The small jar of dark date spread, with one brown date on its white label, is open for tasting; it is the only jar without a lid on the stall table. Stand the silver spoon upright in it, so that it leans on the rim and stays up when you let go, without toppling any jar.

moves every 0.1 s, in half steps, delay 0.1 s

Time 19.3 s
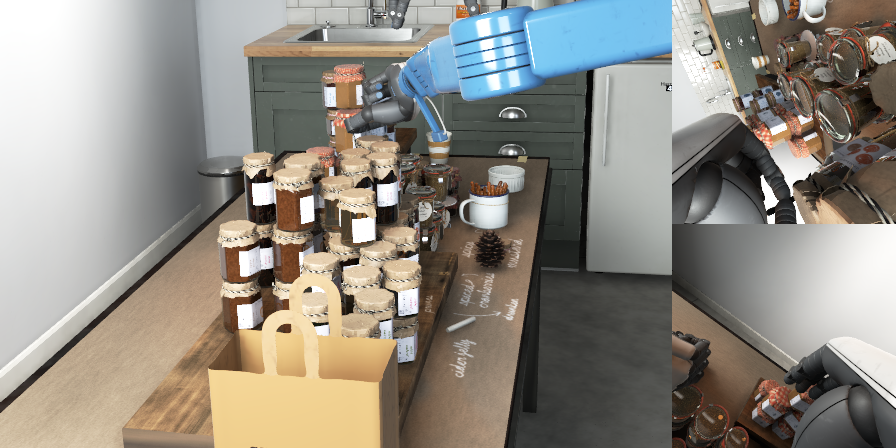C519 R549564771499600500403499522136t521485675i530648677m506649678r482650673l460647646e665564801 L504612732415544529460483410000t525446654i527425657m509437594r486441584l469443576e554552581

hold
hold
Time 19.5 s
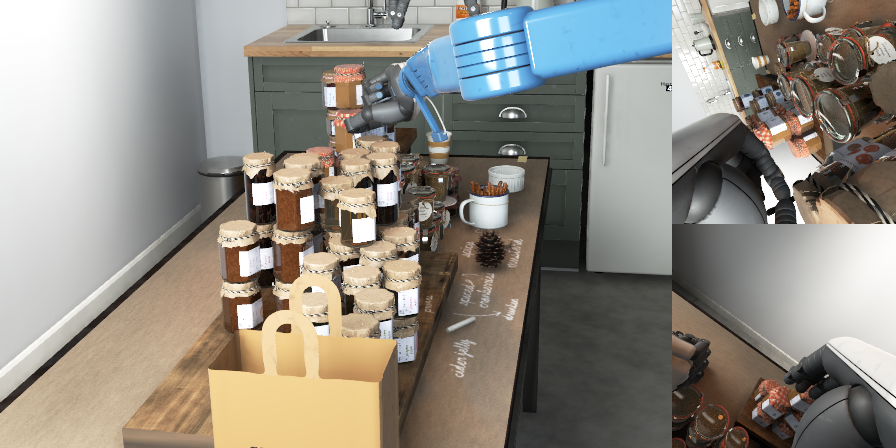C519 R549564771499600500403499522136t521485675i530648677m506649678r482650673l460647646e665564801 L504612732415544529460483410000t525446654i527425657m509437594r486441584l469443576e554552581

hold
hold
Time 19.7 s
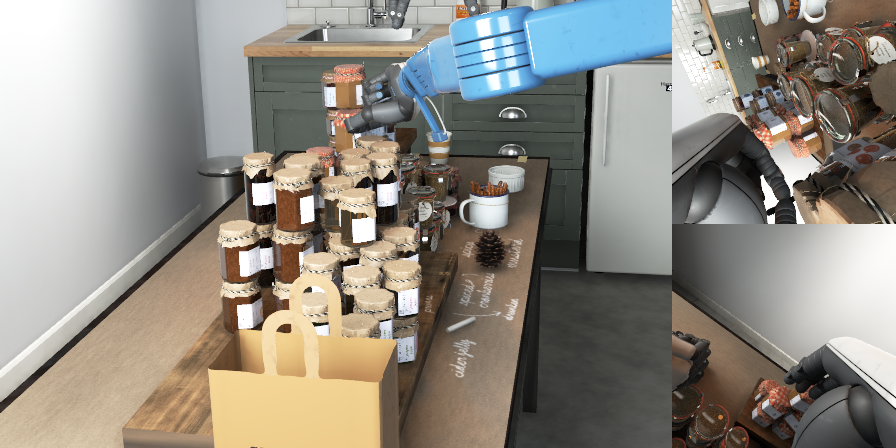C519 R549564771499600500403499522136t521485675i530648677m506649678r482650673l460647646e665564801 L504612732415544529460483410000t525446654i527425657m509437594r486441584l469443576e554552581

hold
hold
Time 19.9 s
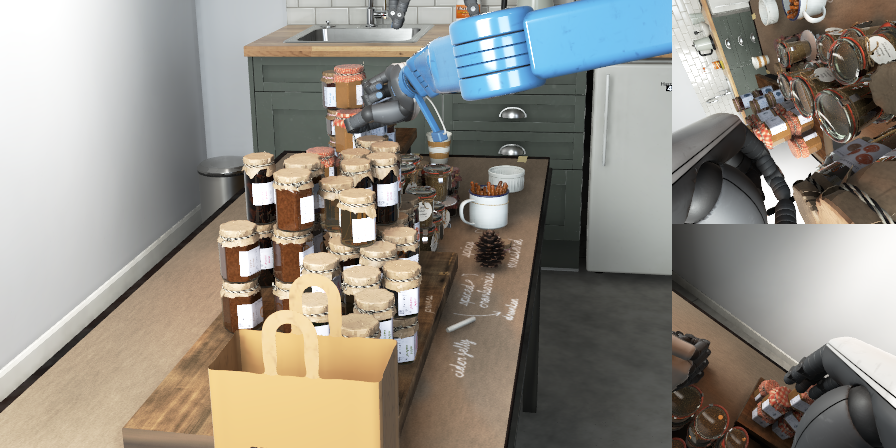C519 R549564771499600500403499522136t521485675i530648677m506649678r482650673l460647646e665564801 L504612732415544529460483410000t525446654i527425657m509437594r486441584l469443576e554552581

hold
hold
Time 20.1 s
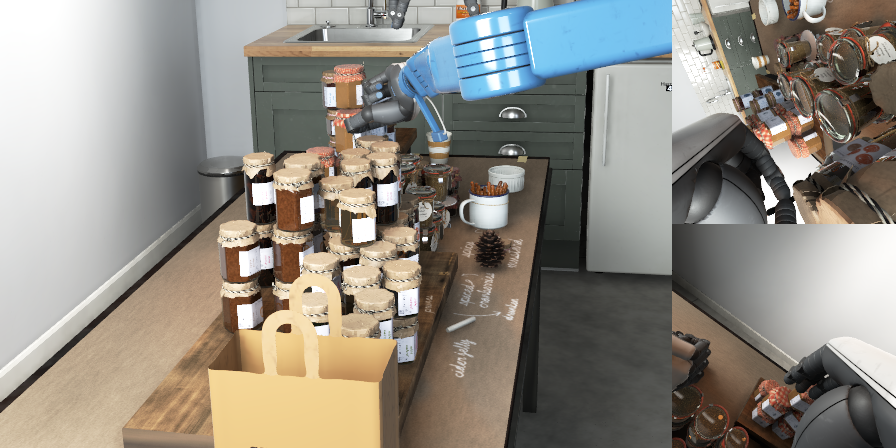C519 R549564771499600500403499522136t521485675i530648677m506649678r482650673l460647646e665564801 L504612732415544529460483410000t525446654i527425657m509437594r486441584l469443576e554552581

hold
hold
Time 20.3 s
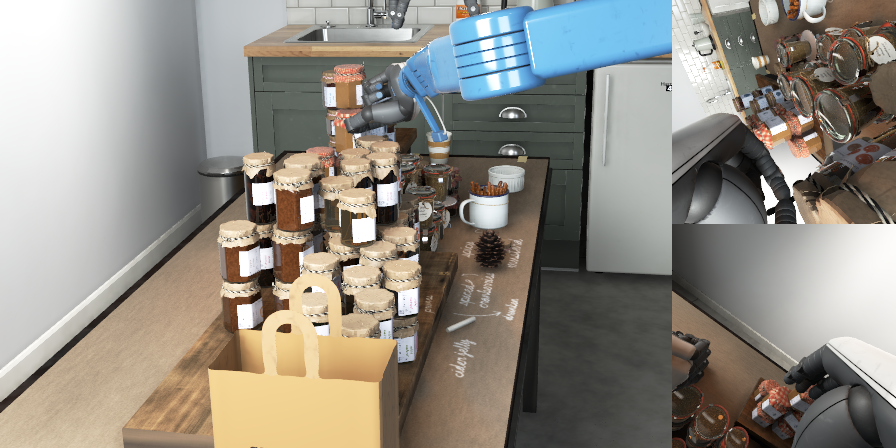C519 R549564771499600500403499522136t521485675i530648677m506649678r482650673l460647646e665564801 L504612732415544529460483410000t525446654i527425657m509437594r486441584l469443576e554552581

hold
hold
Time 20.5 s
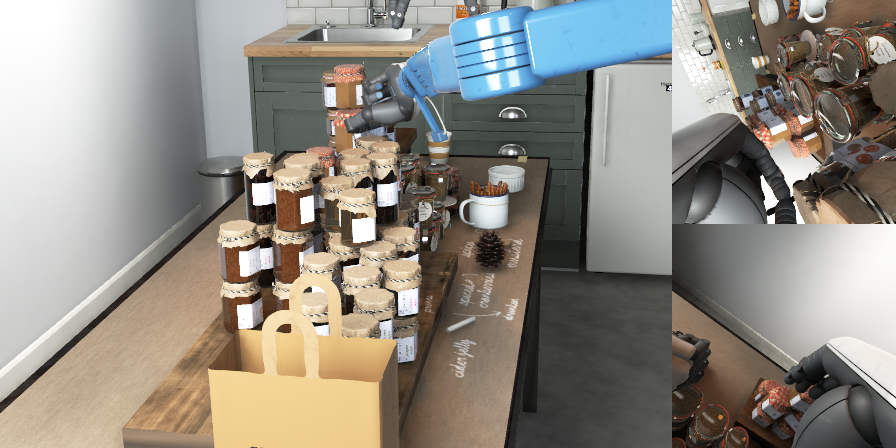C519 R549564771499600500403499522136t521485675i530648677m506649678r482650673l460647646e665564801 L504612732415544529460483410000t525446654i527425657m509437594r486441584l469443576e554552581

hold
hold
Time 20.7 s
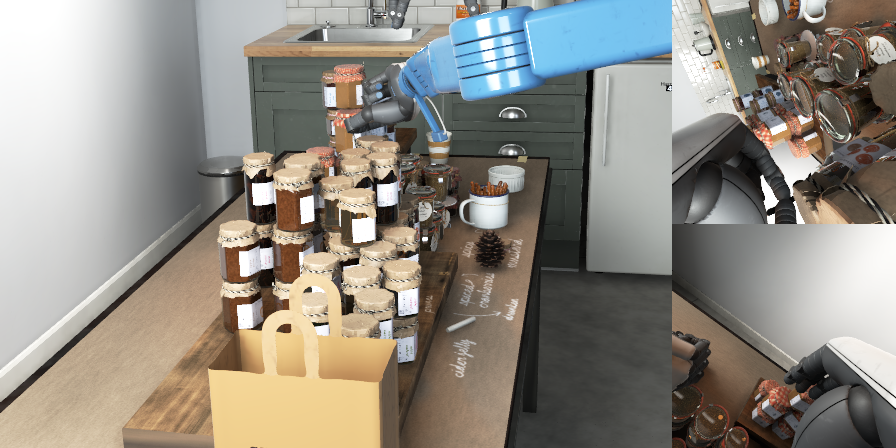C519 R549564771499600500403499522136t521485675i530648677m506649678r482650673l460647646e665564801 L504612732415544529460483410000t525446654i527425657m509437594r486441584l469443576e554552581

hold
hold
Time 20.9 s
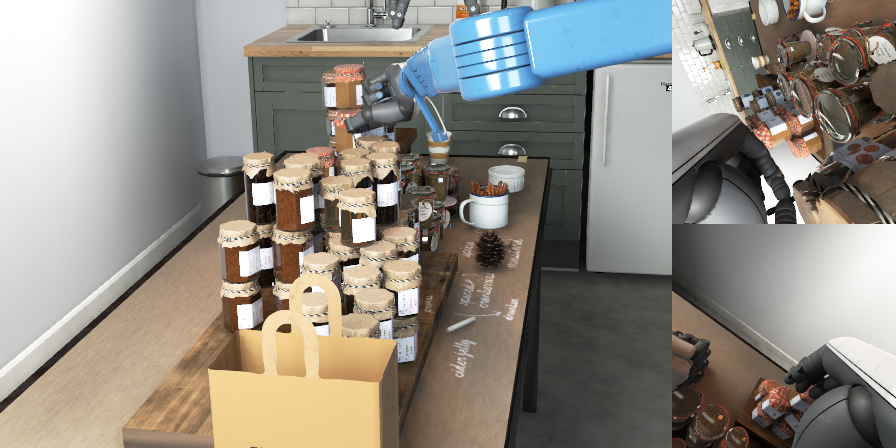C519 R549564771499600500403499522136t521485675i530648677m506649678r482650673l460647646e665564801 L504612732415544529460483410000t525446654i527425657m509437594r486441584l469443576e554552581

hold
hold
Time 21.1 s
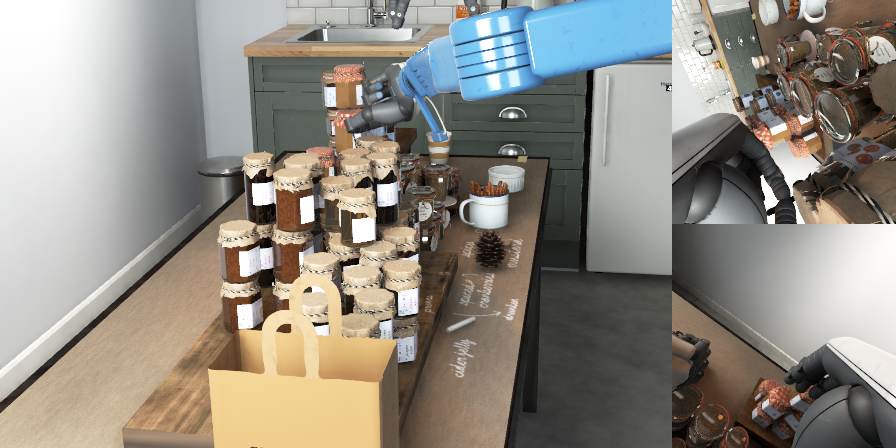C519 R549564771499600500403499522136t521485675i530648677m506649678r482650673l460647646e665564801 L504612732415544529460483410000t525446654i527425657m509437594r486441584l469443576e554552581

hold
hold
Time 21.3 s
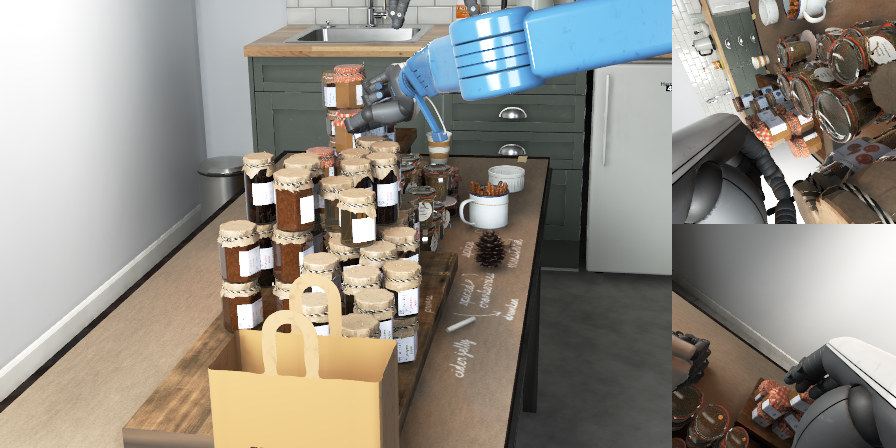C519 R549564771499600500403499522136t521485675i530648677m506649678r482650673l460647646e665564801 L504612732415544529460483410000t525446654i527425657m509437594r486441584l469443576e554552581

hold
hold
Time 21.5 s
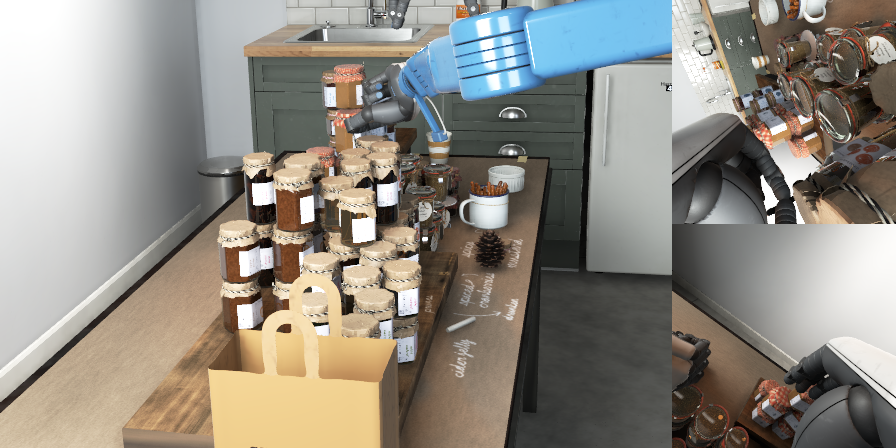C519 R549564771499600500403499522136t521485675i530648677m506649678r482650673l460647646e665564801 L504612732415544529460483410000t525446654i527425657m509437594r486441584l469443576e554552581

hold
hold
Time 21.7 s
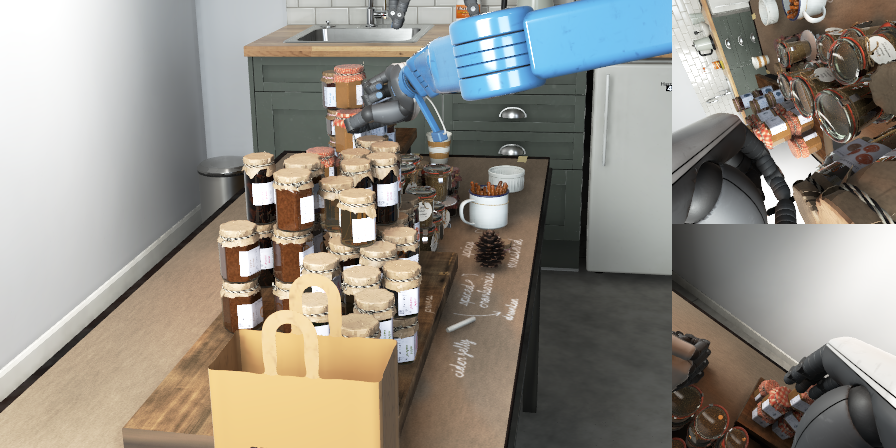C519 R549564771499600500403499522136t521485675i530648677m506649678r482650673l460647646e665564801 L504612732415544529460483410000t525446654i527425657m509437594r486441584l469443576e554552581

hold
hold
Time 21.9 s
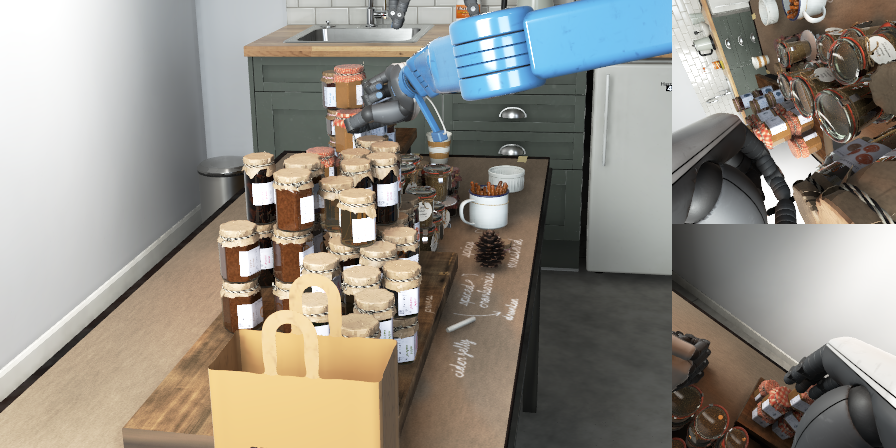C519 R549564771499600500403499522136t521485675i530648677m506649678r482650673l460647646e665564801 L504612732415544529460483410000t525446654i527425657m509437594r486441584l469443576e554552581

hold
hold
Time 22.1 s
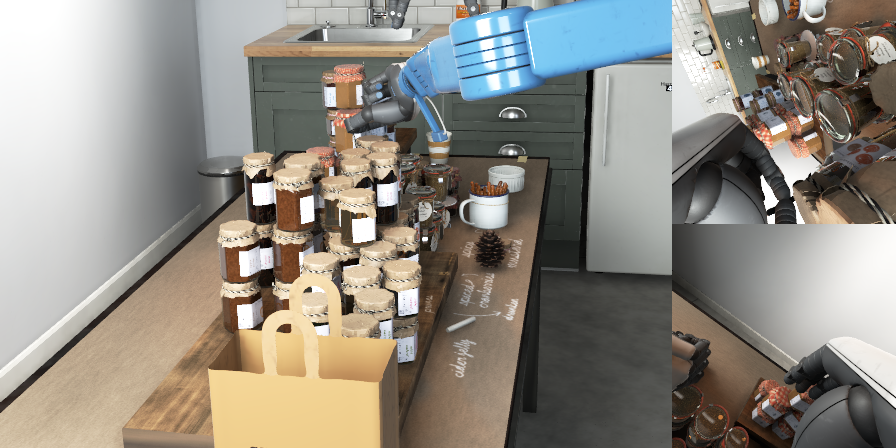C519 R549564771499600500403499522136t521485675i530648677m506649678r482650673l460647646e665564801 L504612732415544529460483410000t525446654i527425657m509437594r486441584l469443576e554552581

hold
hold
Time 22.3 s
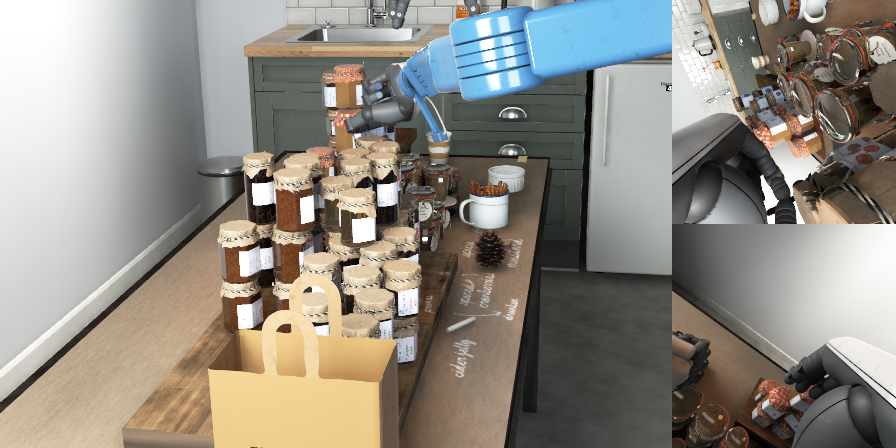C519 R549564771499600500403499522136t521485675i530648677m506649678r482650673l460647646e665564801 L504612732415544529460483410000t525446654i527425657m509437594r486441584l469443576e554552581

hold
hold
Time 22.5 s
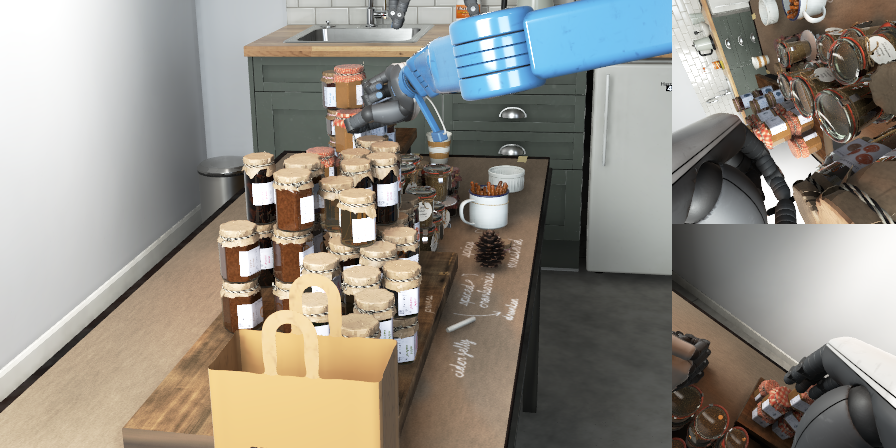C519 R549564771499600500403499522136t521485675i530648677m506649678r482650673l460647646e665564801 L504612732415544529460483410000t525446654i527425657m509437594r486441584l469443576e554552581

Li500503499m500500499
Lt500499499i500501499
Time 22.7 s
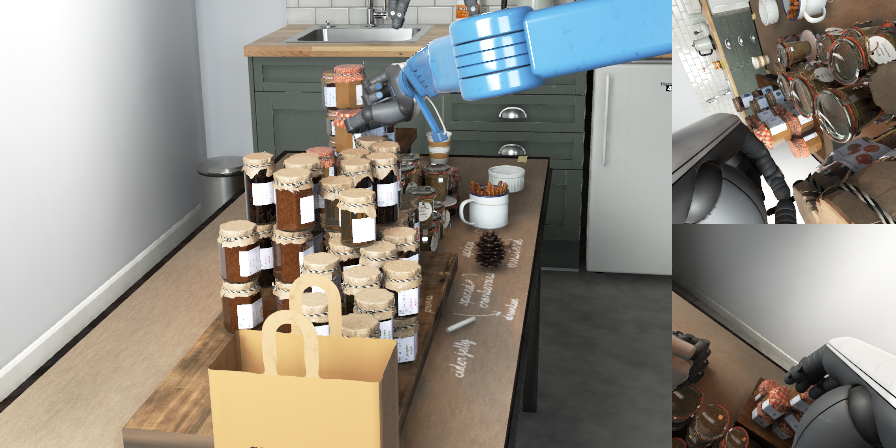C519 R549564771499600500403499522136t521485675i530648677m506649678r482650673l460647646e665564801 L504612732415544529460483410000t525446654i527425657m509437594r486441584l469443576e554552581

Lt500501500i500499500m500500501
Lm500500501
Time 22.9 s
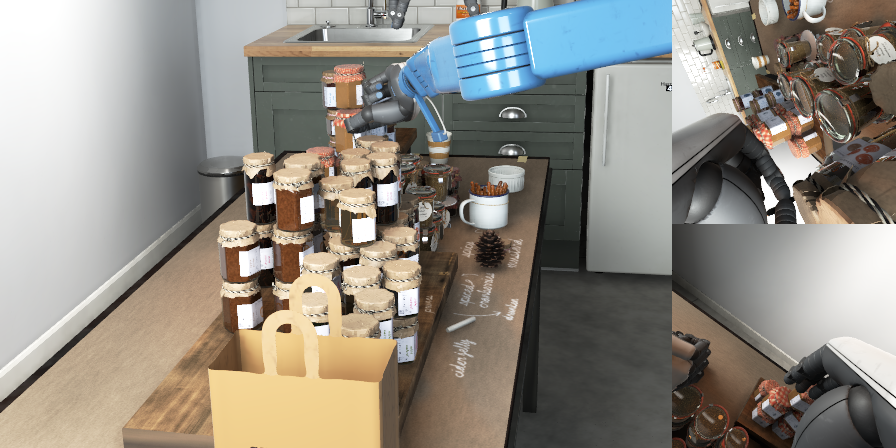C519 R549564771499600500403499522136t521485675i530648677m506649678r482650673l460647646e665564801 L504612732415544529460483410000t525446654i526425657m509437594r486441584l469443576e554552581

Lt500502500i500499500
Li500499500
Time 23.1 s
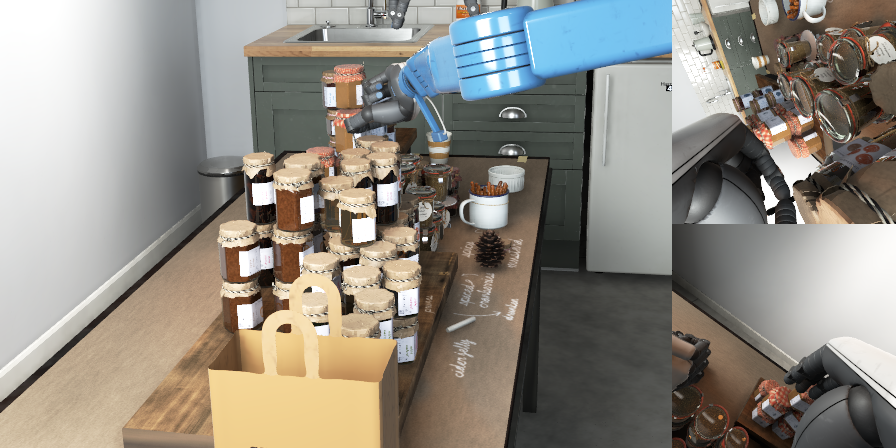C519 R549564771499600500403499522136t521485675i530648677m506649678r482650673l460647646e665564801 L504612732415544529460483410000t525447654i527425657m509437595r486441584l469443576e554552581

Lt500503500i500497500
Lt500506500i499491500m500500503r500501503l500501502
